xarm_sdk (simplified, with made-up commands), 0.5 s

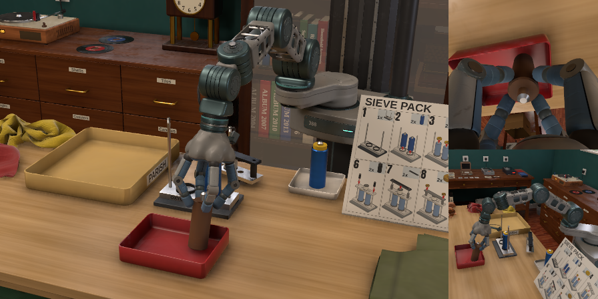R 785 -11 113, 24 -1 -97, 70 70 17, 42, tips 0 -30 156, 31 0 156, 0 31 156, -30 0 156. Base. Camera 1859 668 777, -79 -46 -39, -51 86 1
arm.set_servo_cartesian([785.4, -11.0, 113.1, 170.2, 9.9, 133.1])
arm.set_gripper_position(223)
arm.move_thumb(0.0, -30.5, 155.8)
arm.move_index(30.8, 0.0, 156.4)
arm.move_middle(0.0, 30.6, 156.2)
arm.move_ring(-30.3, 0.0, 156.5)
base.move(0.0, 0.0, 0.0)

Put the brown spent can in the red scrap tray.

arm.set_servo_cartesian([798.5, -11.2, 110.2, 170.2, 9.9, 133.2])
arm.set_gripper_position(216)
arm.move_thumb(0.0, -30.2, 155.6)
arm.move_index(30.4, 0.0, 156.2)
arm.move_middle(0.0, 30.0, 156.0)
arm.move_ring(-29.8, 0.0, 156.2)
